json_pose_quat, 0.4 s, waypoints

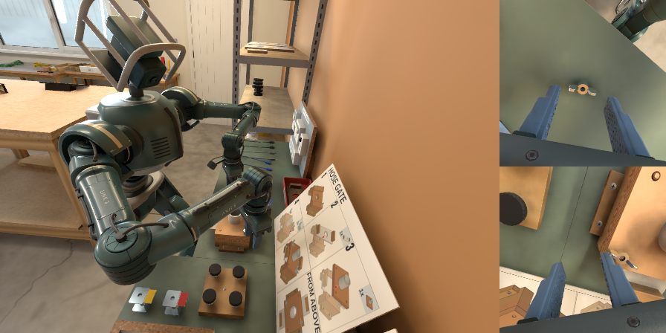R 469 -171 78, 0 1 -100, -66 75 1, 40. L 319 88 42, 0 -1 -100, -58 82 0, 50. Base. Camera 542 -616 606, -18 83 -53, 97 24 6
{"right": {"position": [0.469, -0.171, 0.078], "rotation": [0.003, -0.356, 0.935, 0.004], "gripper": 0.040}, "left": {"position": [0.319, 0.088, 0.042], "rotation": [0.001, 0.302, -0.953, 0.003], "gripper": 0.050}, "base": [0.000, 0.000, 0.000]}

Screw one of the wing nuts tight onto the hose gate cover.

{"right": {"position": [0.436, -0.162, 0.078], "rotation": [0.002, -0.357, 0.934, 0.003]}}
